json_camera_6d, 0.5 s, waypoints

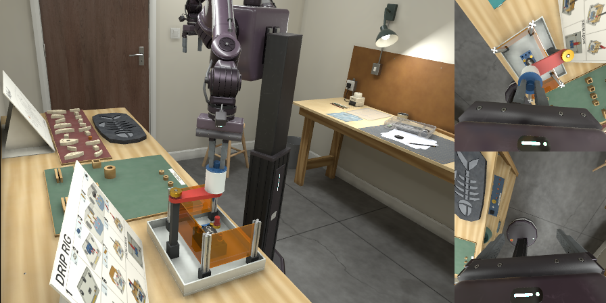R -182 -533 1896, -8 92 39, 58 -28 77, 110. L -26 29 923, -9 92 37, -99 -13 6, 16. Base. Camera 655, 8 -92 -39
{"right": {"position": [-0.182, -0.533, 1.896], "rotation": [-0.813, -0.282, 0.509, 0.577, -0.277, 0.768], "gripper": 0.110}, "left": {"position": [-0.026, 0.029, 0.923], "rotation": [-0.106, 0.363, -0.926, -0.990, -0.126, 0.064], "gripper": 0.016}, "base": [0.000, 0.000, 0.000]}

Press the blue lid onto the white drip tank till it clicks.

{"right": {"position": [-0.182, -0.533, 1.896], "rotation": [-0.813, -0.282, 0.509, 0.577, -0.276, 0.769], "gripper": 0.110}, "left": {"position": [-0.025, 0.030, 0.923], "rotation": [-0.106, 0.363, -0.926, -0.990, -0.125, 0.065], "gripper": 0.032}, "base": [0.000, 0.000, 0.000]}
